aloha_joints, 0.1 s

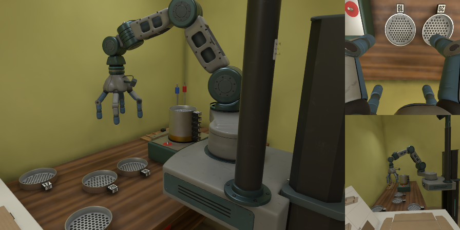R joints 52 -75 26 92 0 63 -23, 543 27 228, -1 0 -100, 70 71 -1, 138, tips 0 -79 157, 78 0 158, 0 79 158, -79 0 158. Torso joints 578. Base. Camera -235 576 478, 65 -72 -26, -74 -67 0
[0.910, -1.301, 0.445, 1.608, -0.005, 1.100, -0.400, 0.86, 0.000, -0.079, 0.157, 0.078, 0.000, 0.158, 0.000, 0.079, 0.158, -0.079, 0.000, 0.158, 0.578, 0.000, 0.000, 0.000]

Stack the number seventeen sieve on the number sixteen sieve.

[0.789, -1.256, 0.560, 1.507, 0.006, 1.080, -0.333, 0.86, 0.000, -0.079, 0.157, 0.079, 0.000, 0.158, 0.000, 0.079, 0.158, -0.079, 0.000, 0.158, 0.578, 0.000, 0.000, 0.000]
